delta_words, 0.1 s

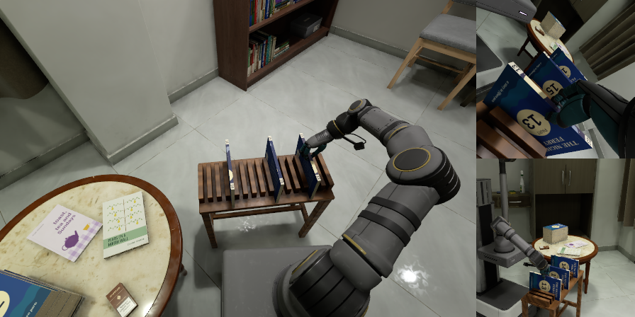R 251 635 483, -7 100 -1, -99 -7 -12, 6, tips 13 31 104, 20 49 105, 5 49 105. Base. Camera 1231, 0 80 60, 100 0 0

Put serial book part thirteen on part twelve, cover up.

R up 13 tipright 1 close 6t503522490i498491496m499490495 B500500500
